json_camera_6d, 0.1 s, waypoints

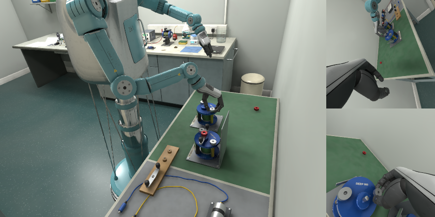R 227 2 999, 9 84 54, 96 6 -26, 15, tips 14 31 124, 24 62 125, 6 61 124. L 277 -326 1303, 41 72 56, -25 -50 83, 11, tips 16 -28 124, 16 -65 125, 6 -43 74. Base. Camera 656, -9 -84 -53
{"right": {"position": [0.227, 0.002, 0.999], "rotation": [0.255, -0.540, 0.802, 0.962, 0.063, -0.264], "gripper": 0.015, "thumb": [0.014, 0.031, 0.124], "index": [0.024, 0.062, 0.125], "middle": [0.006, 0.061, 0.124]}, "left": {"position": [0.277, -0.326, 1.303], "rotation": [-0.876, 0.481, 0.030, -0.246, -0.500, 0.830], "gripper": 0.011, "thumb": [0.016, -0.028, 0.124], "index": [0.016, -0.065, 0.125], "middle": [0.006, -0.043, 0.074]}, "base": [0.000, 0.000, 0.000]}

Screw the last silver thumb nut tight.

{"right": {"position": [0.228, 0.002, 0.998], "rotation": [0.251, -0.535, 0.807, 0.964, 0.059, -0.261], "gripper": 0.001, "thumb": [0.017, 0.045, 0.119], "index": [0.023, 0.055, 0.123], "middle": [0.006, 0.057, 0.122]}, "left": {"position": [0.277, -0.326, 1.302], "rotation": [-0.875, 0.484, 0.021, -0.256, -0.500, 0.827], "gripper": 0.011, "thumb": [0.016, -0.028, 0.124], "index": [0.015, -0.065, 0.125], "middle": [0.006, -0.043, 0.074]}, "base": [0.000, -0.001, -0.001]}
